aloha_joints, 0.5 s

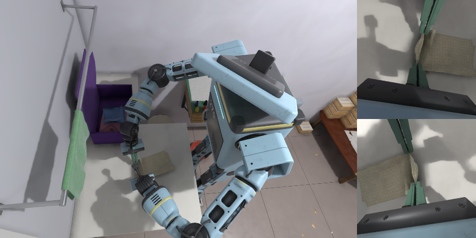R joints 78 11 -103 69 -81 50 -53, 451 39 44, -10 43 -89, 97 23 0, 2. L joints 72 44 -97 98 -104 43 -22, 426 140 44, 11 -44 -89, -97 -24 0, 2. Torso joints 512. Base. Camera 419 498 1139, -18 -54 -82, -98 12 13
[1.264, 0.765, -1.699, 1.715, -1.808, 0.750, -0.377, 0.02, 1.368, 0.198, -1.790, 1.206, -1.421, 0.866, -0.919, 0.02, 0.512, 0.000, 0.000, 0.000]

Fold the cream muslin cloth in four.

[1.289, 0.776, -1.721, 1.752, -1.823, 0.749, -0.338, 0.00, 1.381, 0.221, -1.794, 1.260, -1.433, 0.857, -0.886, 0.00, 0.513, 0.000, 0.000, 0.000]
